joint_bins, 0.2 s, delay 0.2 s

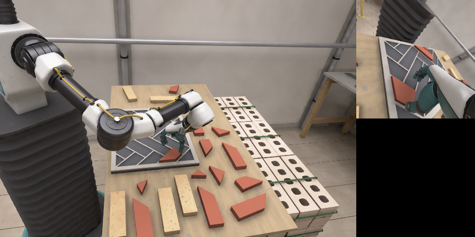R joints 4 69 87 105 -99 -98, 321 -486 967, 1 1 -100, -14 99 0, 64, tips 15 6 124, 24 86 125, 6 85 125, -10 41 58, -22 41 52. Torso joints 424. Base. Camera -247 -961 1616, 64 52 -57, 67 -74 8

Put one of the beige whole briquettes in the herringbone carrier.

145 103 138 105 125 162 199 128 129 128 128 128 128 128 128 128 128 129 131 129 127 132 128 128 128 128
